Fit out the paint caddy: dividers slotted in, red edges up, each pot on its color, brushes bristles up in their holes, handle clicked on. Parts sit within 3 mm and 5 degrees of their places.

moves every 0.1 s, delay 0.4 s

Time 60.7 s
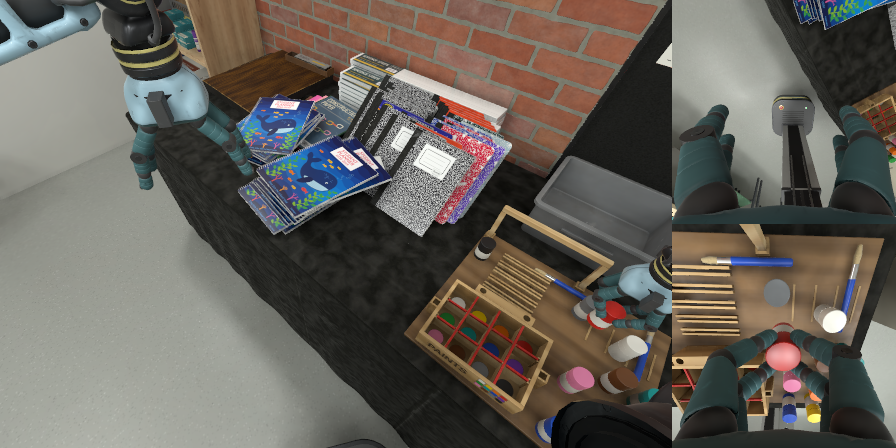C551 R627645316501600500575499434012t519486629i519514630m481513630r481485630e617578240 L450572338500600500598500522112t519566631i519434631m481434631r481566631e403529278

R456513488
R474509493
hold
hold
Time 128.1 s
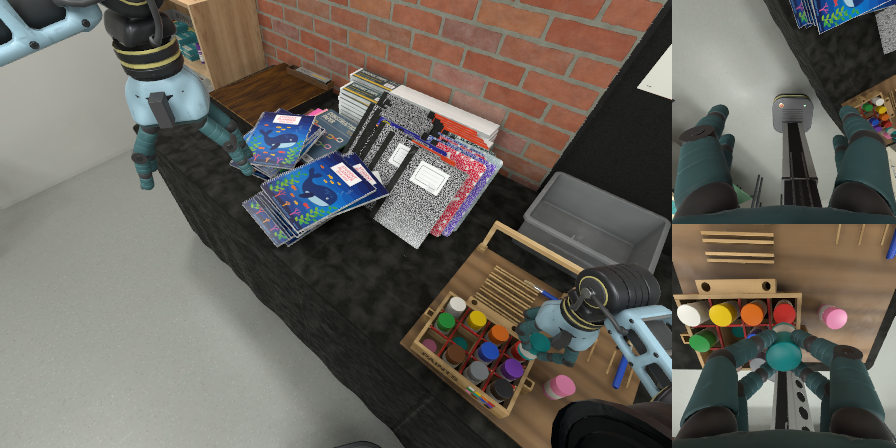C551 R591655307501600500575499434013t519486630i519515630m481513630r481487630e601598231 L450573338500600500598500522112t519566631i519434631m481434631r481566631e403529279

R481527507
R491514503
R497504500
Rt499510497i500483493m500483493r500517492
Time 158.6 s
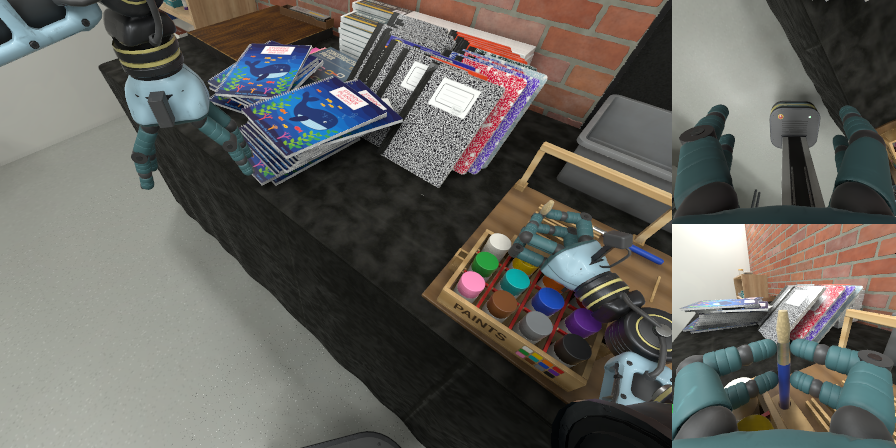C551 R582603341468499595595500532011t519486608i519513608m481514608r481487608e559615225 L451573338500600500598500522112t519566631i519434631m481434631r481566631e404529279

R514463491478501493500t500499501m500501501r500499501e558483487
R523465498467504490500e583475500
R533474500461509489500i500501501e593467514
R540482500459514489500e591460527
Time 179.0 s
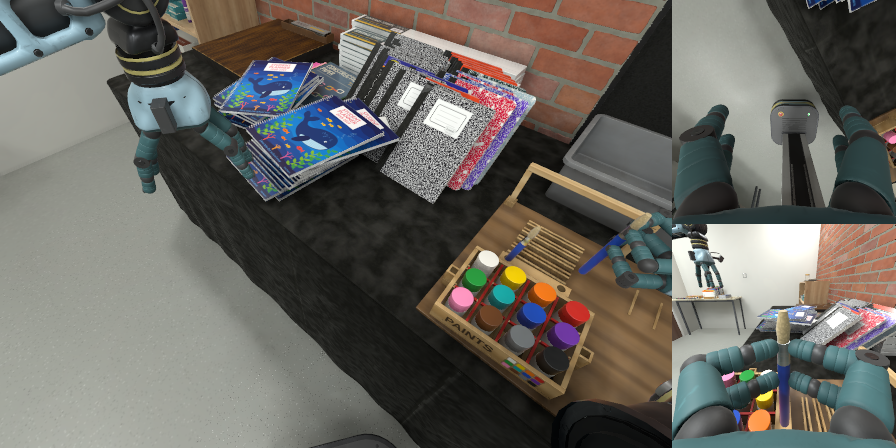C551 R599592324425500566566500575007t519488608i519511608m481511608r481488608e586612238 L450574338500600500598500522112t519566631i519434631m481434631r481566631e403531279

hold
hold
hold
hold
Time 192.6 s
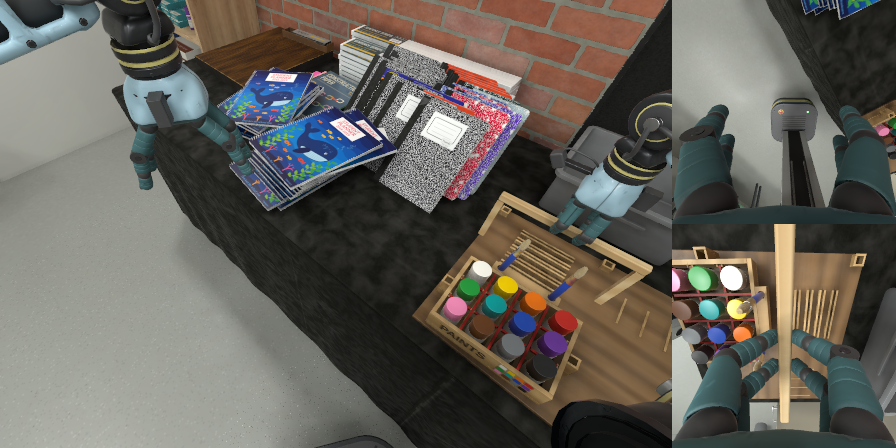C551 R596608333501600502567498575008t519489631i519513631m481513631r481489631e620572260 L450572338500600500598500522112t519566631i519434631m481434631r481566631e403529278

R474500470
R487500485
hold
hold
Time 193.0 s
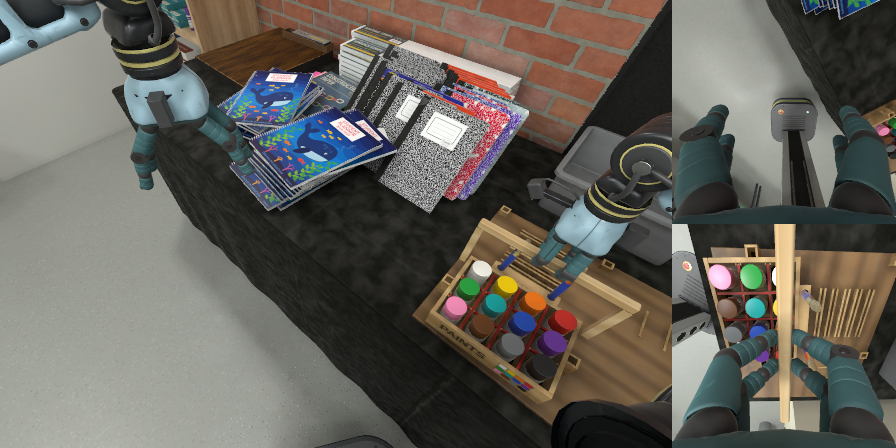C551 R581608317502600503566497575008t519489631i519513631m481513631r481489631e620572253 L450573338500600500598500522112t519566631i519434631m481434631r481566631e403529278

R500499498
R500499498
L499498498
R499500499e500494500 L499495499e501495501
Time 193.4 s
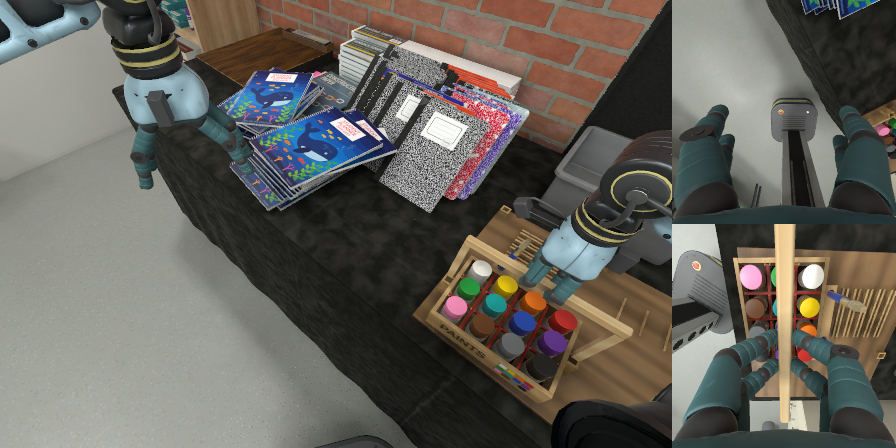C551 R577608312501600502566498575008t519489631i519513631m481513631r481489631e621572252 L450572338500600500598500522112t519566631i519434631m481434631r481566631e403529279

Re500490498 L499491499e501490501
Re500487497 L499487499e500486501
Re500485496 L499484498e500484501
Re500482496 L499481498e500482501
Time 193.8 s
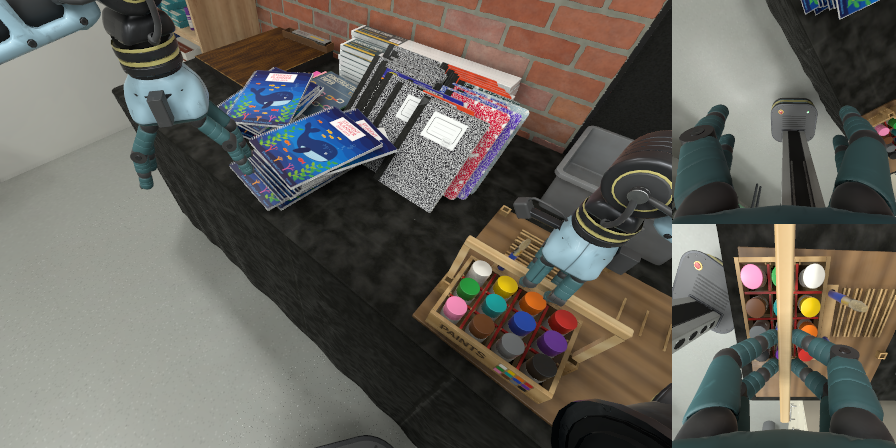C551 R577608312501600501566498575008t519489631i519513631m481513631r481489631e621571252 L450572338500600500598500522112t519566631i519434631m481434631r481566631e403528279

Re500479496 L499478499e501479501
Re500477496 L499476499e501477501
Re500476497 L499475499e501476501
Re500475498 L499475498e501475500
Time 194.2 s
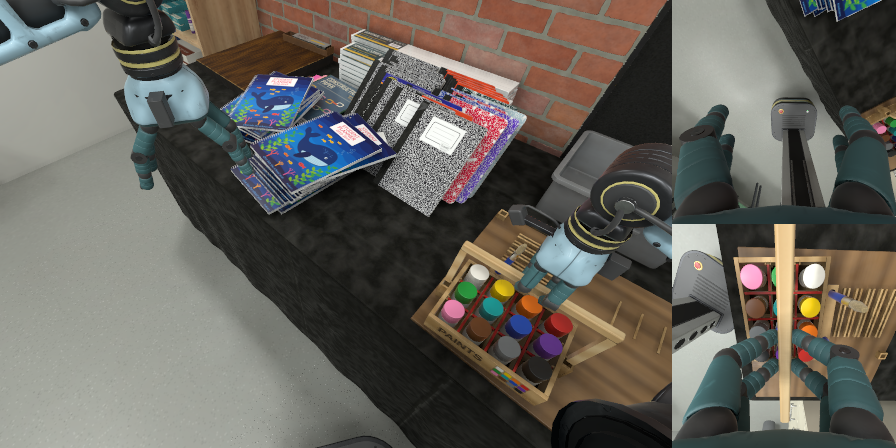C551 R577613312501600501566498575008t519489631i519513631m481513631r481489631e620571250 L450572338500600500598500522112t519566631i519434631m481434631r481566631e403528278

Re500475499 L499475498e501476500
Re500475500 L499475498e501476501
Re500475500 L499476499e501476501
Re500476501 L499478499e501478501
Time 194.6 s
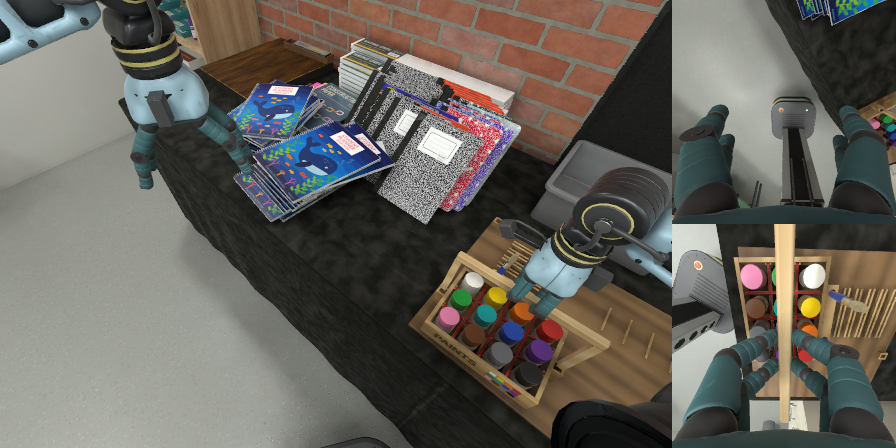C551 R577621312501600501566498575008t519489631i519513631m481513631r481489631e620571249 L450572338500600500598500522112t519566631i519434631m481434631r481566631e403528278

Re500479502 L499481499e501481501
R499498498e500482502 L500484498e501484501
Re500486502 L499487498e501488501
L499490498e501491501
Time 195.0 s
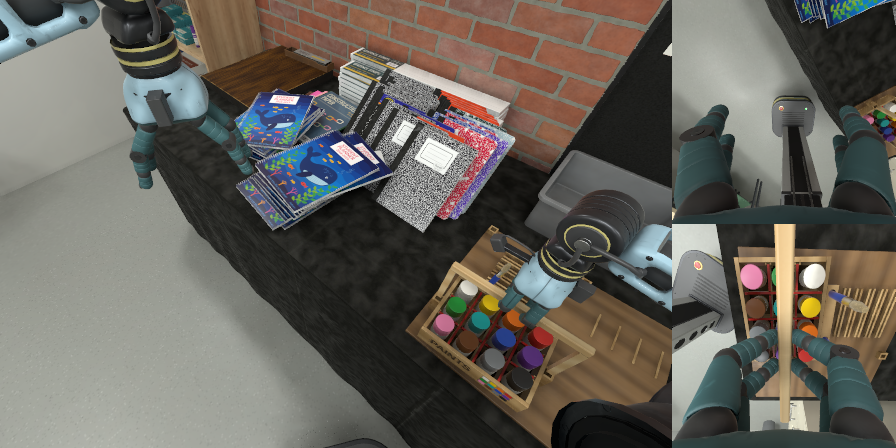C551 R577630312501600501566498575008t519489631i519513631m481513631r481489631e620571249 L450572338500600500598500522112t519566631i519434631m481434631r481566631e403528278

hold
L499497499
hold
hold
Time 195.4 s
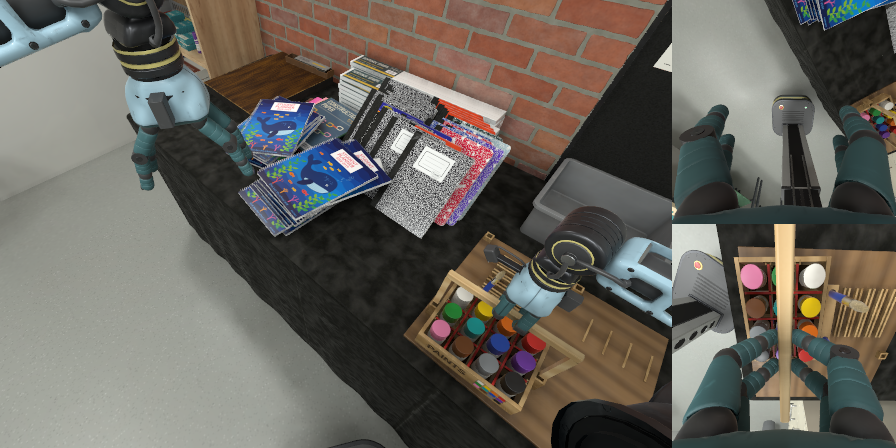C551 R577636312501600501566498575008t519489631i519513631m481513631r481489631e620572249 L450573338500600500598500522112t519566631i519434631m481434631r481566631e403529278

R500502499
R500505498
R500506498500499500500
R500506498
R500504499
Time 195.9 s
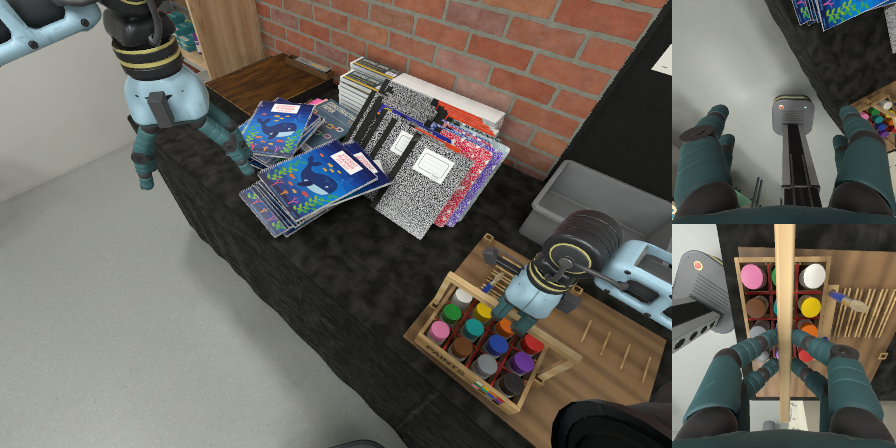C551 R576637312501600501566498575008t519489631i519513631m481513631r481489631e620572249 L450573338500600500598500522112t519566631i519434631m481434631r481566631e403529278

R500503499
R499501499
hold
hold
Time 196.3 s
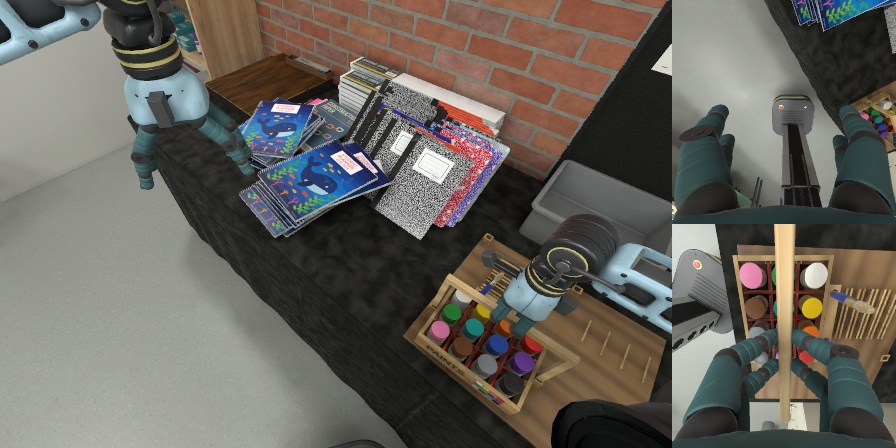C551 R577639311501600501565499576008t519489631i519513631m481513631r481489631e620572249 L450572338500600500598500522112t519566631i519434631m481434631r481566631e403529278

R499505499t500515493i500475487m500476488r500522489
R500510499t500524486i500463475m500465476r500534477
R500514499t500528482i500458467m500459468r500540470
R500513499t500528482r500540469
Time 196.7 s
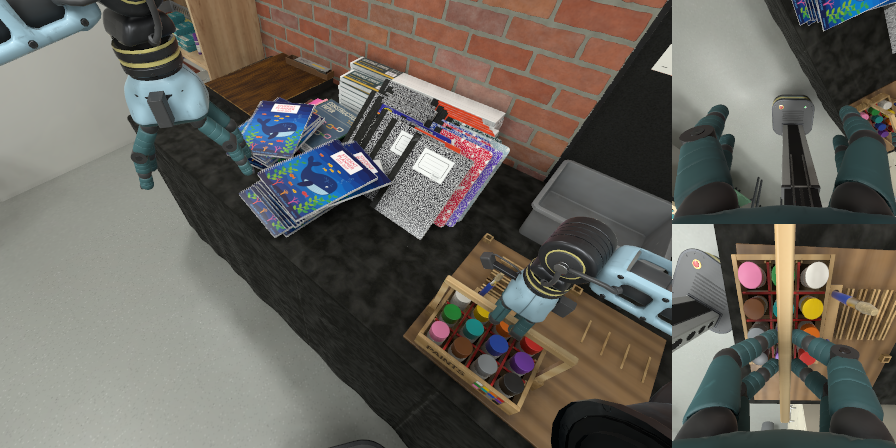C551 R577640312501600501565498576008t519489631i519513631m481513631r481489631e620572250 L450572338500600500598500522112t519566631i519434631m481434631r481566631e403529278

R499512498i500458467
R499511498
R499510498
R500510499
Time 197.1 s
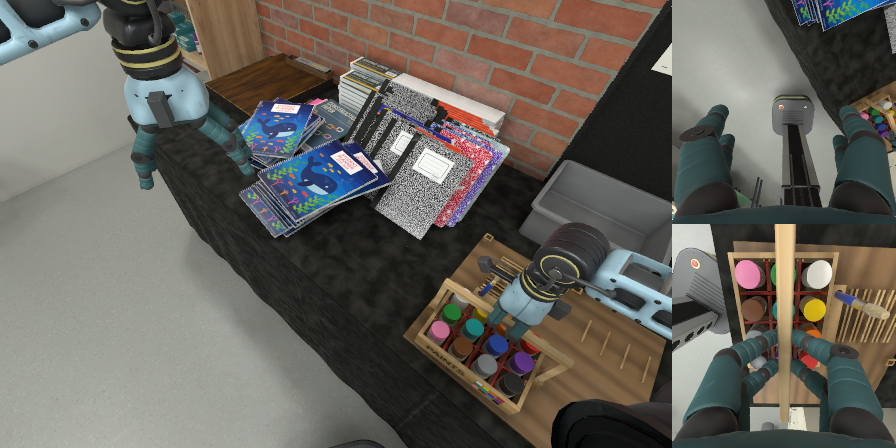C551 R577644312501600501565499576007t519490630i519513631m481512630r481489630e621572251 L450572338500600500598500522112t519566631i519434631m481434631r481566631e403529278

R500510499t500528482i500458468m500460469r500540468
hold
hold
hold
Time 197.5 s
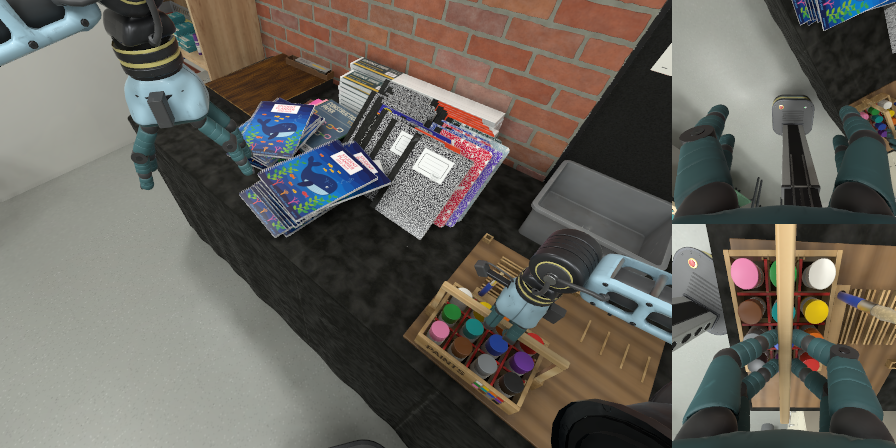C551 R577647312501600502565498576007t519490630i519513631m481512630r481489630e621571253 L450573338500600500598500522112t519566631i519434631m481434631r481566631e404529279

R500506498
R500502498
R500500499
R499499499
R499498499
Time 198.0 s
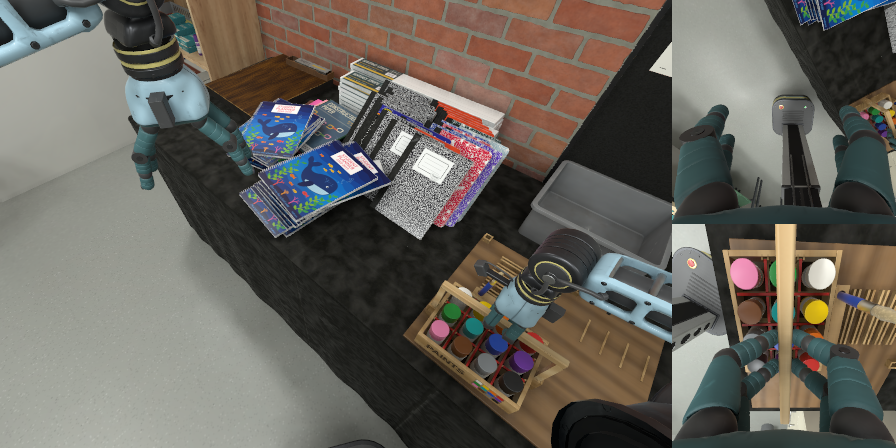C551 R577647313502600502565498576007t518490630i519513631m481512630r481490630e621571254 L450573338500600500598500522112t519566631i519434631m481434631r481566631e404529280

R499497499
hold
hold
hold
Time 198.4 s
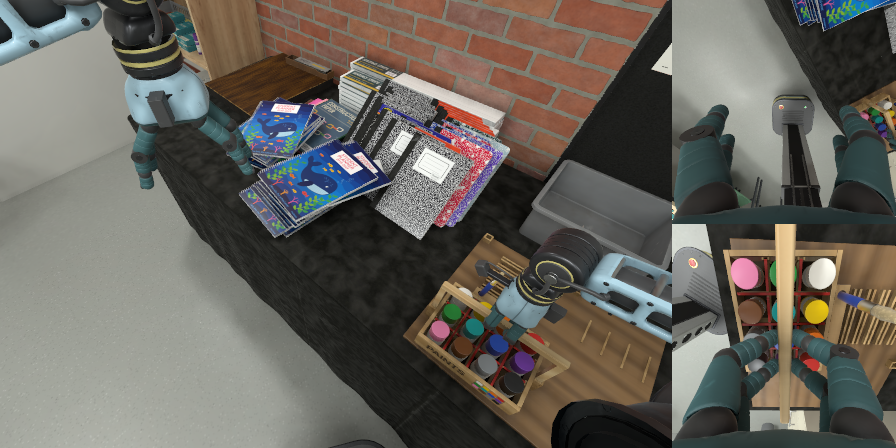C551 R577646312501600501565498576007t518490630i519513631m481512630r481489630e621571252 L450572338500600500598500522112t519566631i519434631m481434631r481566631e403529279

Rt500515492i500476487m500477487r500523487
Rt500499500i500499500m500499500r500499500
Rt500498500i500502500m500502500r500498500
Rt500497500i500504500m500504500r500497500
Rt500493500i500507500m500507500r500494500
Rt500492500i500507500m500507500r500493500
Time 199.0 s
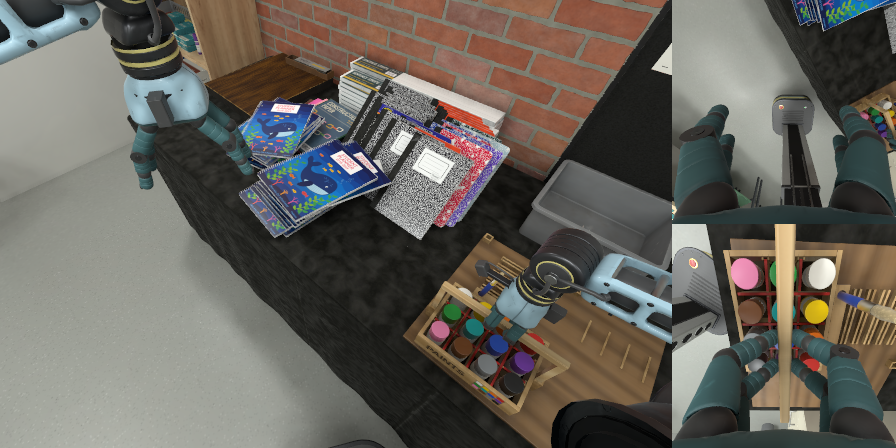C551 R577646312501600501565498576009t519488630i519513631m481513630r481488630e620571252 L450572338500600500598500522112t519566631i519434631m481434631r481566631e403529278

Rt500495500i500504500m500504500
Ri500501500
R500492498
R500479498t500499501
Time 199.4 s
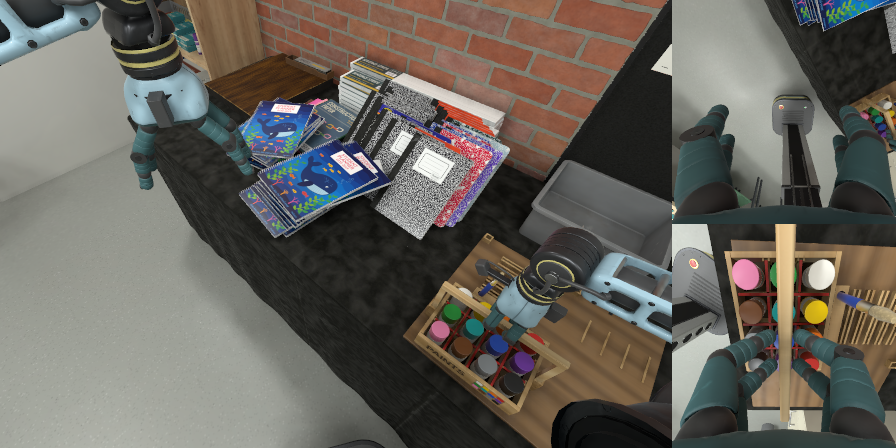C551 R577646312501600501565498576023t519481630i519520631m481520631r481482631e621571252 L450572338500600500598500522112t519566631i519434631m481434631r481566631e403529279

R499463498
R499450499
R499443499
R500440499
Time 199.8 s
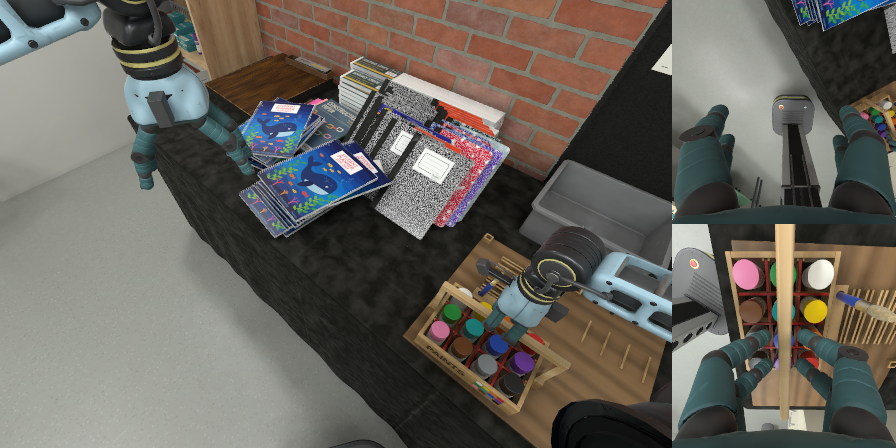C551 R577643311501600501565499576026t519479631i519521631m481521631r481479631e620572250 L450572338500600500598500522112t519566631i519434631m481434631r481566631e403529278

R500451499
R500471498
hold
hold
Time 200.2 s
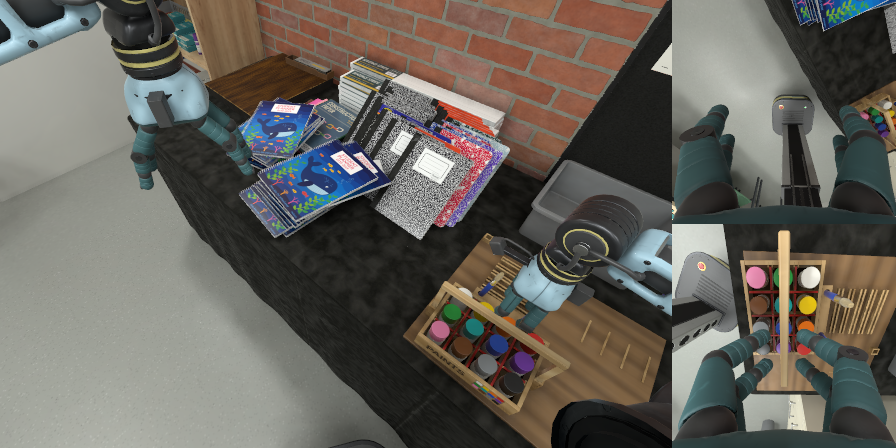C551 R577624312501600502565498576027t519478631i519521631m481521631r481479631e620573248 L450572338500600500598500522112t519566631i519434631m481434631r481566631e403529279

R499498499
hold
R499499499
hold
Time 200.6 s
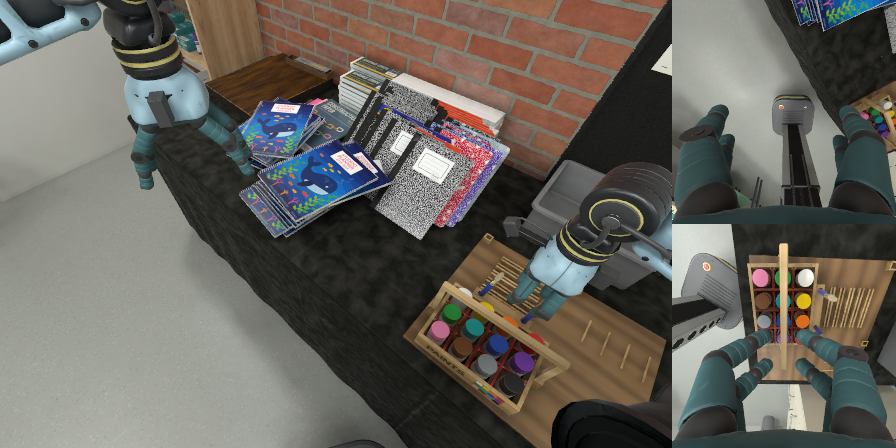C551 R577617311501600501565499576027t519478631i519521631m481521631r481479631e620573249 L450572338500600500598500522112t519566631i519434631m481434631r481566631e403529278

hold
hold
hold
hold
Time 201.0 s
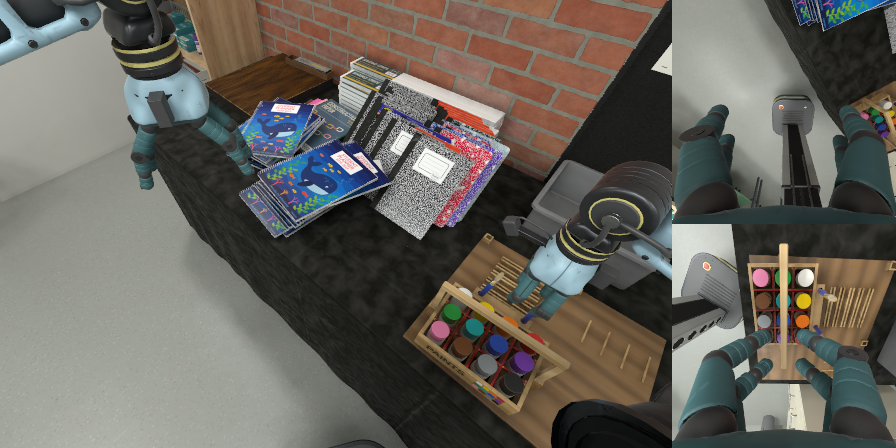C551 R577617312501600501565499576027t519478631i519521631m481521631r481479631e620573249 L450572338500600500598500522112t519566631i519434631m481434631r481566631e403529278

hold
hold
hold
hold
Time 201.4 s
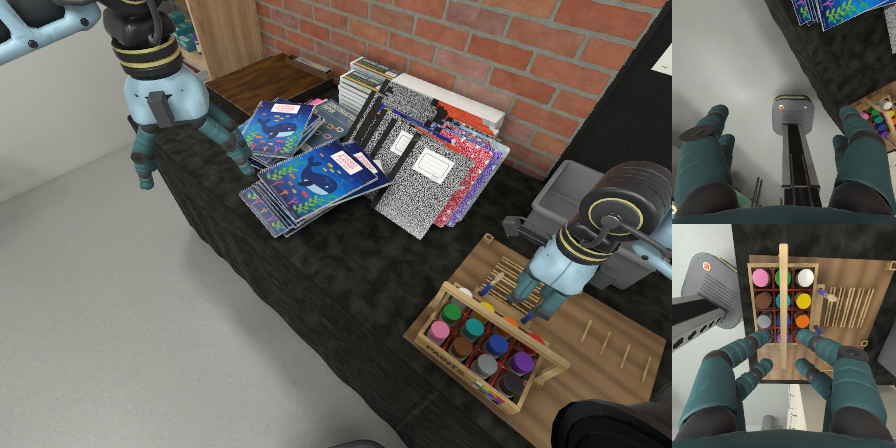C551 R577617312501600501565499576027t519478631i519521631m481521631r481479631e620573249 L450572338500600500598500522112t519566631i519434631m481434631r481566631e403529278

done
